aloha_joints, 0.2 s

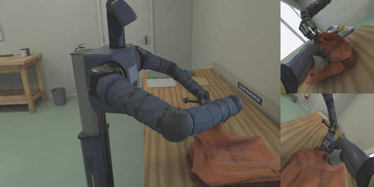R joints 79 35 -91 94 126 -49 -62, 474 4 998, -6 27 -96, -19 94 27, 0, tips 16 37 124, 21 52 125, 4 52 125, -12 47 122, -28 49 109. L joints 49 58 -78 104 135 -27 -83, 457 108 904, 12 -47 -87, -21 85 -49, 0, tips 16 -44 122, 21 -58 125, 4 -55 124, -12 -52 122, -27 -54 110. Torso joints 750. Base. Camera 405 -955 1490, -25 91 -34, 97 25 -4
[0.850, 1.016, -1.368, 1.809, 2.362, -0.479, -1.444, 0.00, 0.016, -0.044, 0.122, 0.021, -0.058, 0.125, 0.004, -0.055, 0.124, -0.012, -0.052, 0.122, -0.027, -0.054, 0.110, 1.376, 0.610, -1.583, 1.635, 2.195, -0.861, -1.085, 0.00, 0.016, 0.037, 0.124, 0.021, 0.052, 0.125, 0.004, 0.052, 0.125, -0.012, 0.047, 0.122, -0.028, 0.049, 0.109, 0.750, 0.000, 0.000, 0.000]

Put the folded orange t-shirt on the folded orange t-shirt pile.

[0.831, 0.978, -1.348, 1.799, 2.398, -0.464, -1.476, 0.00, 0.017, -0.053, 0.119, 0.021, -0.050, 0.122, 0.004, -0.053, 0.123, -0.012, -0.053, 0.122, -0.027, -0.054, 0.110, 1.390, 0.611, -1.600, 1.635, 2.210, -0.853, -1.094, 0.00, 0.016, 0.052, 0.118, 0.020, 0.042, 0.121, 0.004, 0.047, 0.123, -0.012, 0.047, 0.122, -0.028, 0.050, 0.109, 0.750, 0.000, 0.000, 0.000]
